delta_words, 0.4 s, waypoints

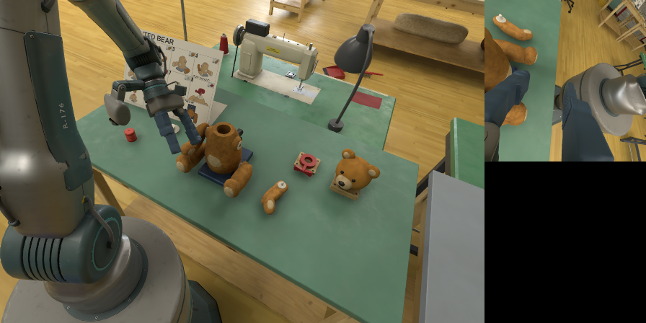R -140 485 458, 36 68 -64, -62 -34 -71, 59. Base. Camera 1551, 5 75 66, 100 -6 0

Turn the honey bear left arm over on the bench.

R right 23 down 8 near 37 tipaway 14 cw 37 tipright 7 B500500500
